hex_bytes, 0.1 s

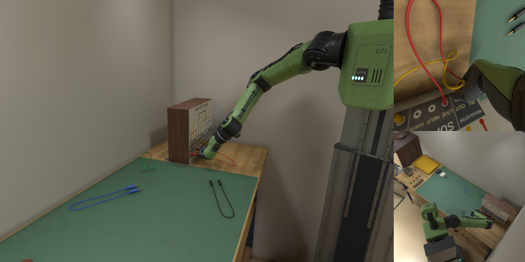R 18 427 1077, -63 33 70, -23 78 -58, 0, tips 13 36 126, 16 56 127, 6 45 63, -10 43 56. Base. Camera 478, 0 28 96, 100 -1 0

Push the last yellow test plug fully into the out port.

7F57FC80E7FC7F9816FFF8038217F38087E17ED800800800800800800800800800
